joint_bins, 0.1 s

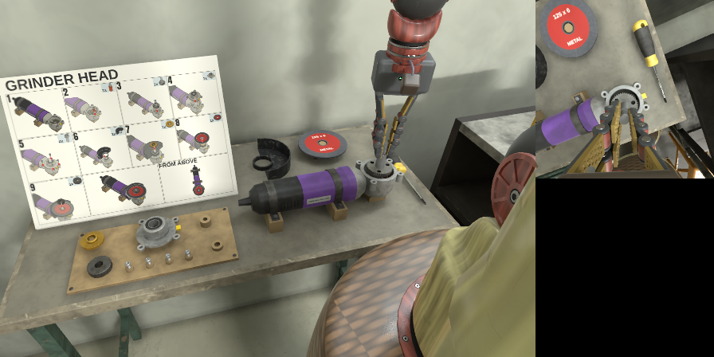R joints 25 4 36 111 0 28 5, 424 -180 938, 0 0 -100, -50 -87 0, 11. Torso joints 262. Camera -31 256 1345, 71 -29 -64, -39 -92 -2

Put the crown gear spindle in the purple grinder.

128 129 128 128 128 127 128 0 128
